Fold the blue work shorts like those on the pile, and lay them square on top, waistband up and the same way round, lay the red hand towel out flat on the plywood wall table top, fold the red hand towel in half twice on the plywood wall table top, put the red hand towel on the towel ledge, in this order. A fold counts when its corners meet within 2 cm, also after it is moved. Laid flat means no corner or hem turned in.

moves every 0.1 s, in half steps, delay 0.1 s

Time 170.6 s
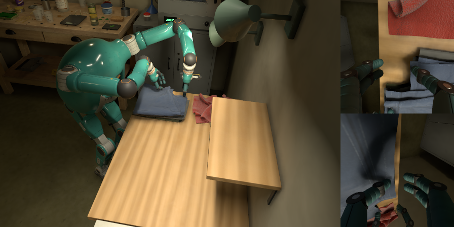C542 R484730573542586529508464593024t500479645i512520647m488520647e448674483 L521730560495599511487511401054t500536645i512466646m488465646e510657626

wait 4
L503500499
hold
Rt500492502
L502502501
hold
L502498501
L503494499
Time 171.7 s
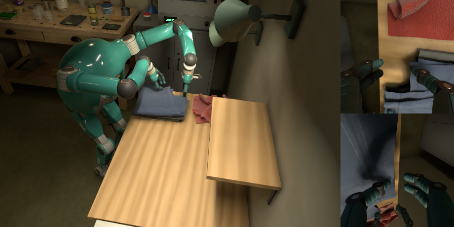C542 R484730573542586530508464593024t500479645i512520647m488520647e448674483 L521730560495599511487511401054t500536645i512466646m488465646e510657626

Rt500492503 L503490499
L500486500
L497486505
L495486511
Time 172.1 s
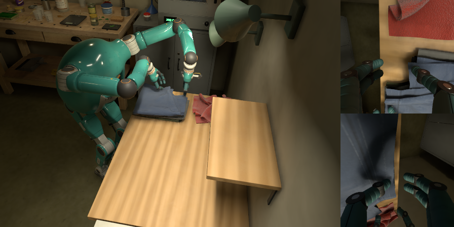C542 R484730573542586530508464593024t500479646i512520647m488520647e448674483 L521728560495599511487511401054t500536645i512466646m488465646e509656626

L495490511
hold
hold
hold
L513500491
